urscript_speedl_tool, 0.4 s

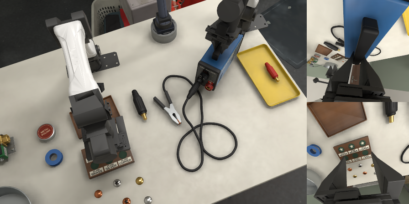R -187 854 346, 0 100 3, 97 -1 25, 68. L 163 800 593, -27 89 -37, 84 3 -54, 20. Camera 971, -5 89 46, 100 6 0

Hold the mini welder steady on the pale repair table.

speedl(in_tool([0.134, 0.164, 0.017, -0.53, -0.20, -0.76]), a=5) # right
rq_move(76) # right
speedl(in_tool([0.037, -0.051, -0.014, 0.57, 0.05, 1.03]), a=5) # left
rq_move(221) # left
